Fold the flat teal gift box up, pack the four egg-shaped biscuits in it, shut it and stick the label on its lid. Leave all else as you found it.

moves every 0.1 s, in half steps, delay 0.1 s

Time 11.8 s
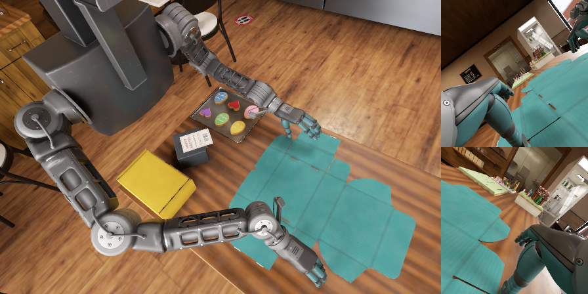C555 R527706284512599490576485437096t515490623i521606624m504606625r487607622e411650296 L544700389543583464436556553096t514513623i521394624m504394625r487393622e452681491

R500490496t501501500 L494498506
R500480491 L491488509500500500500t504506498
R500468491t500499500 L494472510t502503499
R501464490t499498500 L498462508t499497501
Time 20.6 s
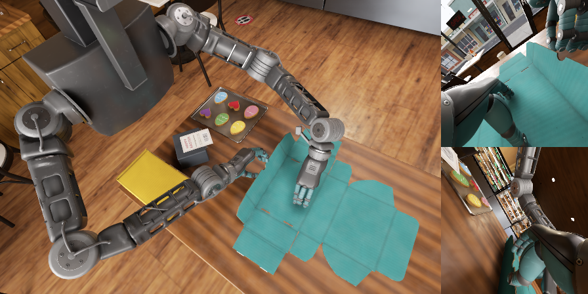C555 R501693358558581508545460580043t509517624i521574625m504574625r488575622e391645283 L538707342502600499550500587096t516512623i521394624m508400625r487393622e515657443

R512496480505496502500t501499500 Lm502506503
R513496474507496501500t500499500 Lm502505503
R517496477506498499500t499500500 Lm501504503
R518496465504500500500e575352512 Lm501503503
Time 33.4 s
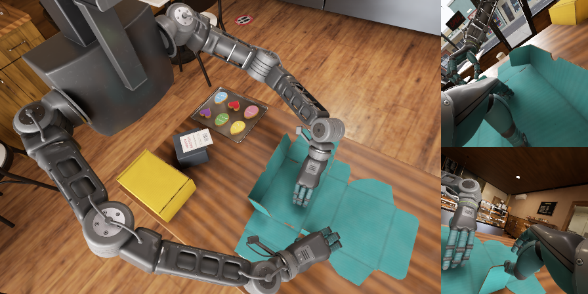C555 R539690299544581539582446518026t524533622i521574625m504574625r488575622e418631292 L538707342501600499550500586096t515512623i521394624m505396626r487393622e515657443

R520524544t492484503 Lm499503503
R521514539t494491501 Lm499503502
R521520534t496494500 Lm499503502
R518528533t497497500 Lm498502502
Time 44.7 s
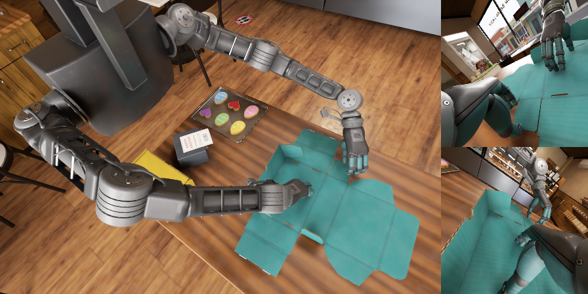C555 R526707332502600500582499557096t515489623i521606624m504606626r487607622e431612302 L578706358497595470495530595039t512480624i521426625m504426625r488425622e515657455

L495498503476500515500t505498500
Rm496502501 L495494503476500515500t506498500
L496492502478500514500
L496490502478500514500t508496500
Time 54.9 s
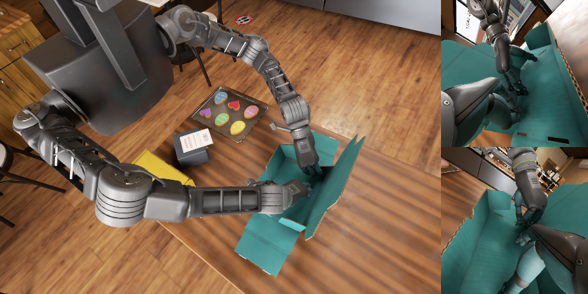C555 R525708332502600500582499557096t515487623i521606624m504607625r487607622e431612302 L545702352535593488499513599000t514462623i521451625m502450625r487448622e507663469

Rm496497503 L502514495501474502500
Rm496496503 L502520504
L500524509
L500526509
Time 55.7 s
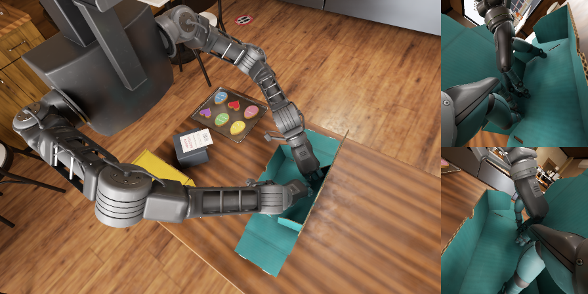C555 R525707332502600500582499557096t515487623i521606624m504607626r487607622e431612302 L545704350537593492486514598000t515462623i521450626m502450625r488450621e505666466

R491502500t500509502i500496501m498492501r500495500e511492512 Lt508466481i498522488r501505497
R488470500t500519502i500488501m500487500r500488500e500474500
R487434489498500508500i500486501e482460480
R485406476500496500500t499512500i500488500m502491499r500489500 Lt508466482r500503498
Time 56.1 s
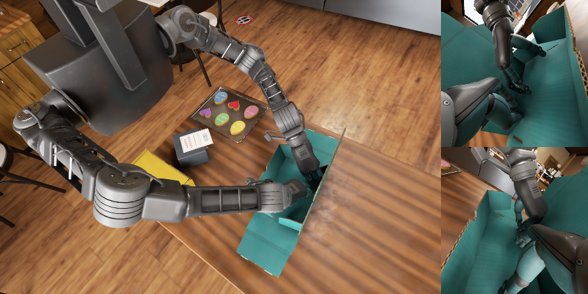C555 R524704332498600498582503557082t516500625i521597626m503597626r487598622e429608300 L545704351537593493486513598000t516461623i521450625m502450625r488450620e505666466

R477402462503494496500t499511500i500489500m501489500r500489500
R473406463504494495500t500513500i500489500m500488500r500489500
R470410457506494494500t500511500i500489500m500488500r500489500
R468416449506494494500t500503500i500494500m500488500r500488500 Lt507466482i497524488m503512493r500502499
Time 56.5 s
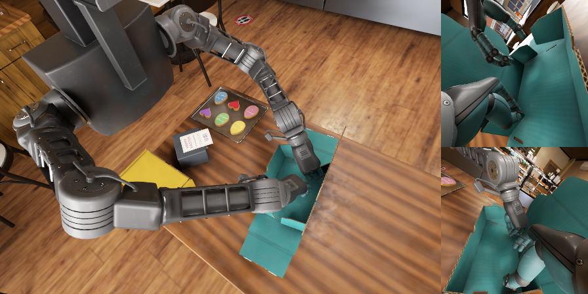C555 R519683324501600500580499560053t515515625i521582626m504584626r488585622e419597291 L546704351537593493486513598000t516461623i521450625m502451625r488450620e505666466

R462424439504494495500t500502500i500495500m500495500r500495500
R459432434504494495500t500498500i500499500m500500499r500495500
R454444425506494494500t501514498i500491499m500497499 Li497524487m500511494
R451458419506494494500t500502500i500498500m500497500
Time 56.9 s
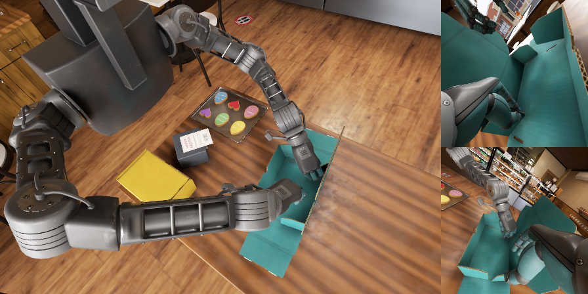C555 R512667311505600504577493563044t515518625i521576626m504577625r488576622e405594282 L546704351537593493486513598000t517461623i521450626m506450625r487450620e505666466

R448478414506494494500t501511498i500493499m500495500
R448500412506494494500t500495500i500502500m500500501
R451528415506494494500m500501500
R458552423506494494500
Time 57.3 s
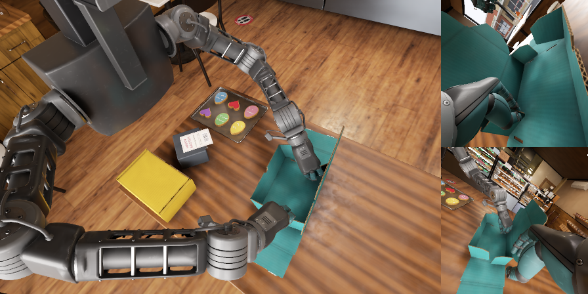C555 R501664293510599509574487566033t516524624i521571625m504573625r488574622e392600276 L546704351537593493485513598000t517461623i521450626m508450625r487450620e505666466

R467576440506496494500
R477590458504496495500
R488600479504494495500
R499604494505494493500 Lt506466482m497512493r501501500
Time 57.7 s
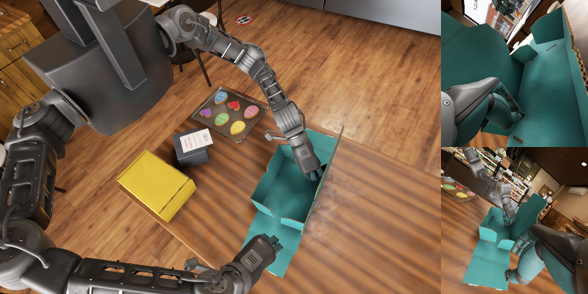C555 R495680282513598513571482568039t515520624i521573625m504574625r488574622e391613275 L546704351537593493485513598000t517461623i521450626m508450625r487450620e505666466

R507606508505496493500
R509598513504496495500
R508562511
hold
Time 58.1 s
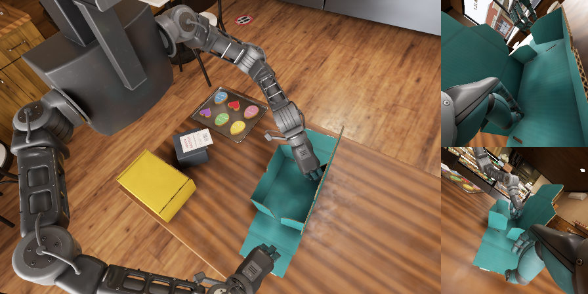C555 R496701284516597518567476570039t515520624i521573625m504574625r488574622e396626278 L546704351537593493485513598000t516461623i521450626m503450625r488449620e505666466

hold
R498500501500500500500
hold
R506502499500498500500
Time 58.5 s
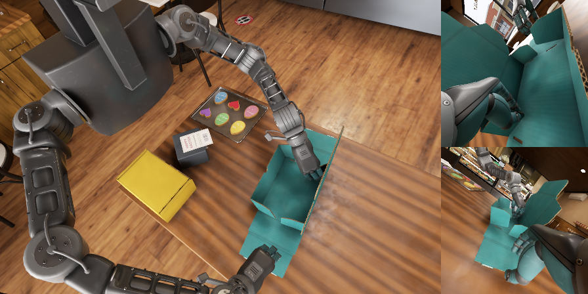C555 R497702284517597518567476570039t515520624i521573625m504574625r488574622e395626278 L546704351537593493485513598000t516461623i521449626m503450625r488450620e505666466

R521500493500492500500
R526500493500490500500
hold
hold
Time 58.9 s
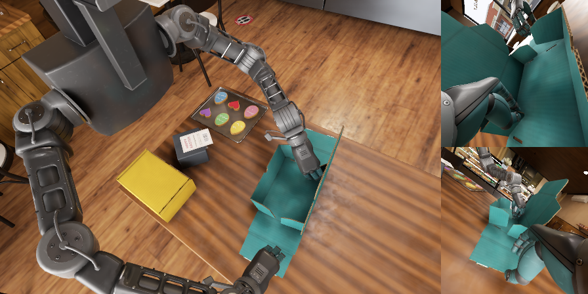C555 R500702283516597518563476573039t515520624i521573625m504574625r488574622e402628281 L546704351537593493485513598000t516461623i521449626m503450625r488450620e505666466

Li497525486m502513492r500501500
R500500500
R502508504
R502524508
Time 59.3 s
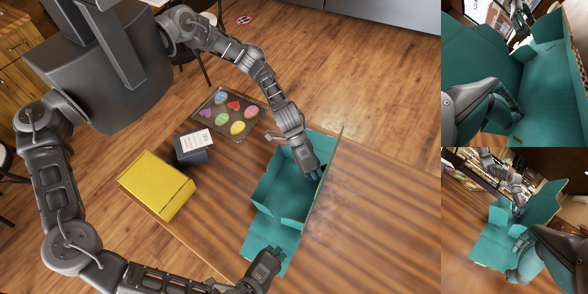C555 R501702283516597518563476573039t515520624i521573625m504574625r488574622e402628281 L546704351537593493485513598000t516461623i521450626m506450625r488449621e505666466

R501534511
R501530511
R504520511
R505514513
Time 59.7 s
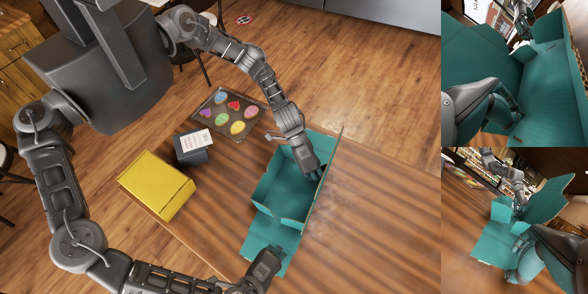C555 R501706285516597518564476573039t516520624i521573625m504574625r488574622e404631283 L546704351537593493485513598000t516461623i521450625m506450625r488449621e505666466

R507514521t498500501
R507514526t498500501
R506514524
hold
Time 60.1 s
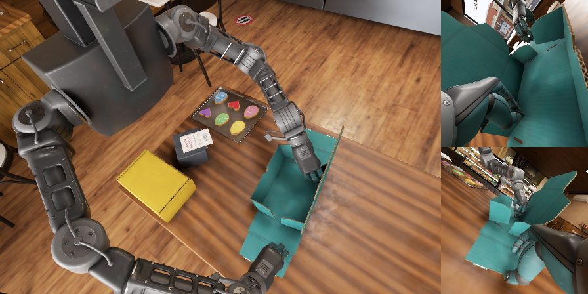C555 R503706287515597517564477573042t515516624i521573625m504574625r488574622e405630283 L546704350537593493485514598000t516461623i521450626m506450625r488450621e505666466

R499514514505500497500t499505500
R497512511512500493500
R495508507519498489500t499506500
R496506505522498486500t500507500
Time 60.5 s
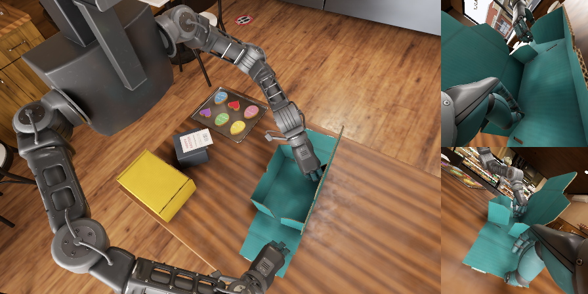C555 R503706287518596521564473572044t514515625i521573625m504574625r488574622e404632283 L546704350537593493485514598000t516461623i521450626m506450625r488450621e505666466

R496502505524500485500t500508500
R496500505524500485500t501509499
R497496506525498487500t501510499
R498494505525498487500
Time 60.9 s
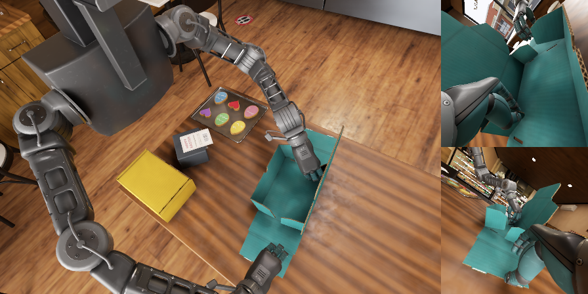C555 R503704287526590534560457567043t513516625i521573625m504574625r488574622e403638285 L546704351537593493485513598000t516461623i521450626m506450625r488450621e505666466

R500490504524500485500t502511499 Lr500503499
R499488503522500486500t503512499
R500486504518498488500
R503482510512498493500t503513498
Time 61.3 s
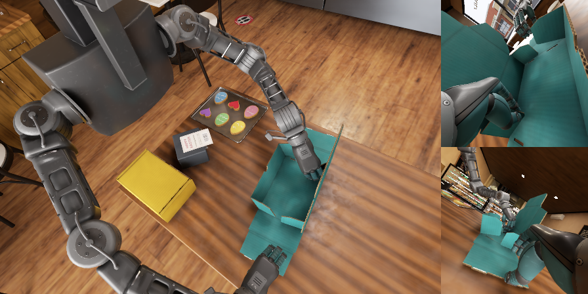C555 R502702286534581547556442560043t514516625i521573625m504574625r488574622e405642288 L546704351537593493485513598000t516461623i521449626m506451625r488451620e505666466

R505480513
R507476517t503514498
R510474522t503515497
R513474527
